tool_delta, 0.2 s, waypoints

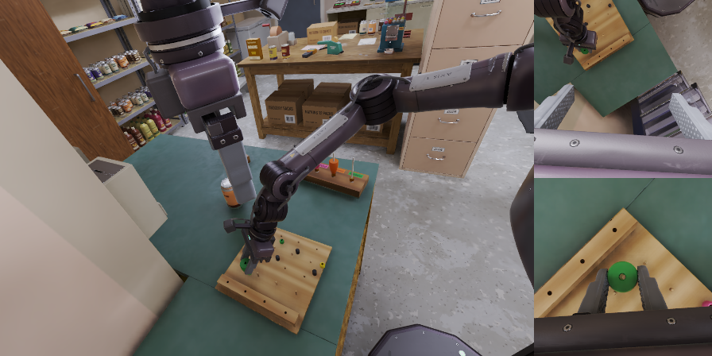R -160 609 359, -47 87 -17, -35 -1 94, 32. L -75 164 234, 0 100 0, 39 0 -92, 110. Base. Camera 677, -11 64 76, 99 17 0

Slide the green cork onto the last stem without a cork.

R484509466500500500495 L500500500 B500500500
